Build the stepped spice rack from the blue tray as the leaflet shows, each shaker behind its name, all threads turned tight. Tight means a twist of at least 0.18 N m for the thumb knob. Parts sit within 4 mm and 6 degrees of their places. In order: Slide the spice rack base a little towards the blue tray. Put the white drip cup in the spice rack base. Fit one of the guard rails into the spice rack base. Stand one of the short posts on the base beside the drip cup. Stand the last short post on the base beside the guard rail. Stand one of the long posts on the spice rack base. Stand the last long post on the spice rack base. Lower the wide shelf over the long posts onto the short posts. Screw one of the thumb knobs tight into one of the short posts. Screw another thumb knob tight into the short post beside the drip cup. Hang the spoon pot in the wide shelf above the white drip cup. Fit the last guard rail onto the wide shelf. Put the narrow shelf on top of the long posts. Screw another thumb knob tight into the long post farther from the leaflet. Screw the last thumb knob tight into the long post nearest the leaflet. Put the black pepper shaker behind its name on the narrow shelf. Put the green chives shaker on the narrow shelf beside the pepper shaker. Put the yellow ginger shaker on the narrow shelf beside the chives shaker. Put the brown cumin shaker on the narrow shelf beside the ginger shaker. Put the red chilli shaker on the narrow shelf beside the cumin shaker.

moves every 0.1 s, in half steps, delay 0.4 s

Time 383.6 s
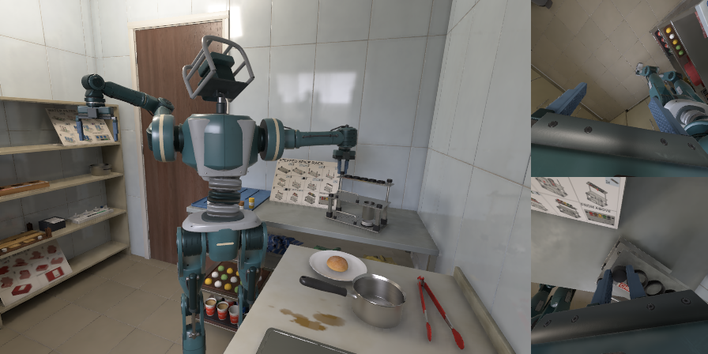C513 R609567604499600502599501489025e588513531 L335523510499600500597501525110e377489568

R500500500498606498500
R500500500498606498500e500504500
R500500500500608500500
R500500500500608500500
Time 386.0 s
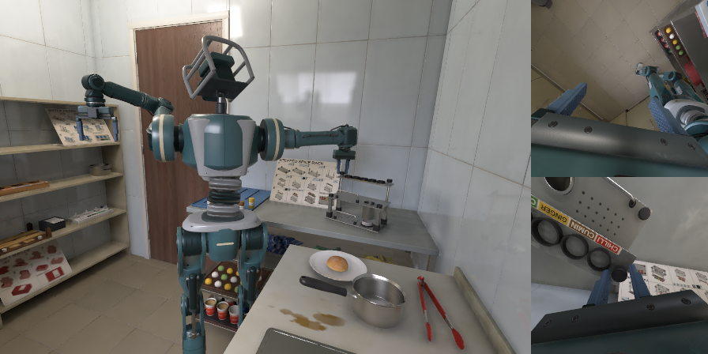C513 R609567604499600502400500495031e588513531 L335523510499600500597500525110e377489568

R500500500500396500500
R500500500500396500500e500506498
R500500500500396500500
R500500500500396500500
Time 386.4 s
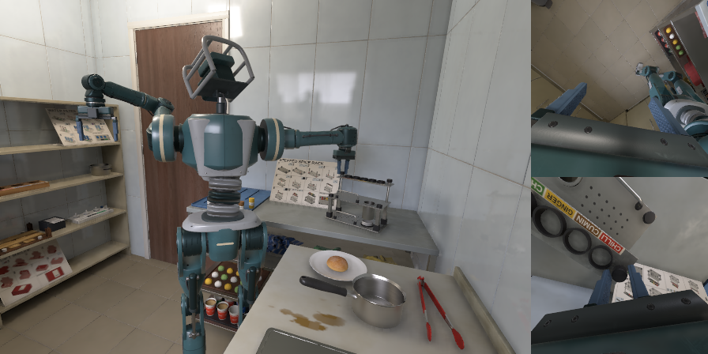C513 R609567604500600502406500465031e588513531 L335523510499600500597501525110e377489568

R500500500500394500500
R500500500500418500500
R500500500500460500500
hold
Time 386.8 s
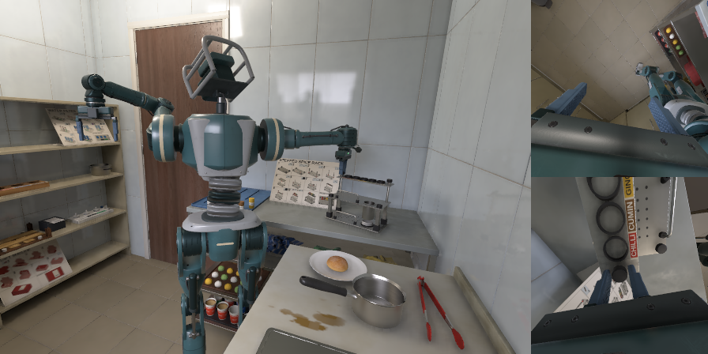C513 R609567604500600502458501409031e588513531 L335523510499600500597501525110e377489568

hold
R500492500498500500511
R498482500
R488476502500498500500
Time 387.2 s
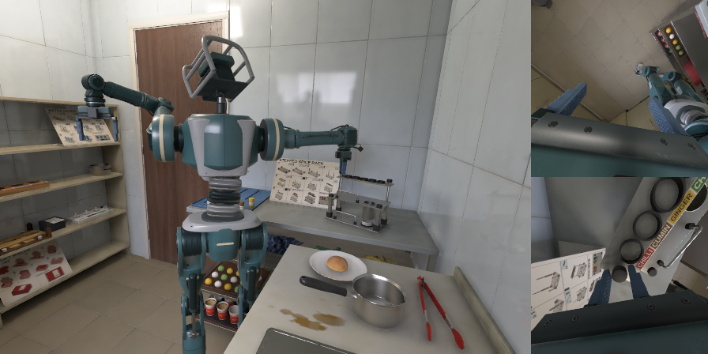C513 R609567604500600502504502400031e588513531 L335523510499600500597500525110e377489568

R473478502500494500500
R449492503500486500500
R429506504500480502500e501508492
R415518505500476502500
